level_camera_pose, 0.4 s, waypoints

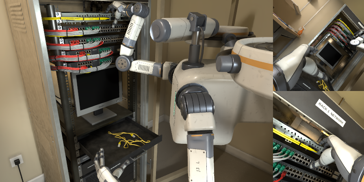R -141 23 1110, -58 61 54, -39 -79 48, 55, tips 15 -2 126, 15 93 126, 6 44 73, -10 40 65, -21 39 59. L -92 549 630, 17 -10 98, 92 37 -13, 96, tips 15 12 123, 21 -106 124, 4 -106 125, -13 -107 122, -28 -104 102. Camera 765, 0 38 93, 100 0 0
R465506527442561554461421548055t500500500i500500500m500500500r500500500l500500500 L477637407517490598592537487096t500500500i500500500m500500500r500500500l500500500

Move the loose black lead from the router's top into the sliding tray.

R470506528441560555462420547051t500504499i500495499m500500502r500500502l500500502
